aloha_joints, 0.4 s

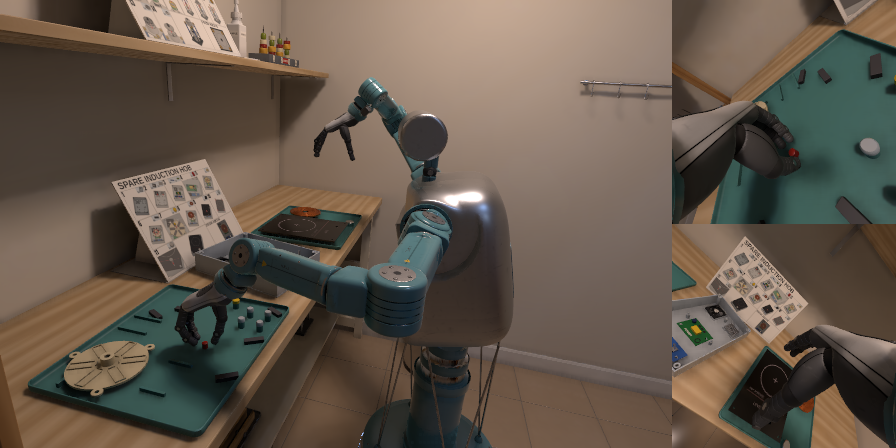R joints 154 36 -85 110 104 -98 75, 425 -121 330, 0 0 -100, 100 0 0, 96, tips 15 -12 123, 21 106 124, 4 106 125. L joints 121 91 -108 110 67 -59 40, 506 494 29, 0 0 -100, -97 -26 0, 24, tips 15 -27 124, 24 -66 126, 6 -66 125. Torso joints 191. Base. Camera 82 1102 529, 24 -92 -32, -96 -27 6
[2.119, 1.589, -1.890, 1.911, 1.166, -1.036, 0.699, 0.25, 0.015, -0.027, 0.124, 0.024, -0.066, 0.126, 0.006, -0.066, 0.125, 2.680, 0.628, -1.484, 1.915, 1.818, -1.712, 1.313, 1.00, 0.015, -0.012, 0.123, 0.021, 0.106, 0.124, 0.004, 0.106, 0.125, 0.191, 0.000, 0.000, 0.000]

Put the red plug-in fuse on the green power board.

[2.099, 1.588, -1.902, 1.910, 1.149, -1.007, 0.713, 0.25, 0.015, -0.027, 0.124, 0.024, -0.066, 0.126, 0.006, -0.066, 0.125, 2.680, 0.628, -1.484, 1.915, 1.818, -1.712, 1.313, 1.00, 0.015, -0.012, 0.123, 0.021, 0.106, 0.124, 0.004, 0.106, 0.125, 0.191, 0.000, 0.000, 0.000]
